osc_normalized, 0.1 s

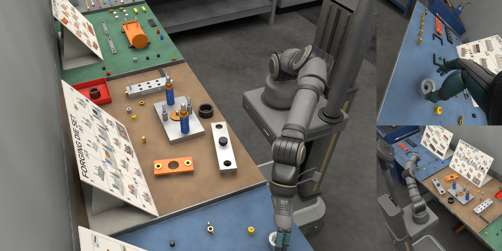R 382 533 65, 0 -1 -100, 53 85 0, 57, tips 13 5 105, 20 75 105, 5 75 105. Base. Camera 692 847 825, -20 -70 -69, -94 33 -5

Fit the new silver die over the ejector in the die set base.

[0.002, 0.000, -0.048, 0.000, -0.001, 0.032, -0.43, 0.000, 0.000, 0.000, 0.000, 0.000, 0.000, 0.000, 0.000, 0.000, 0.000, 0.000, 0.000]
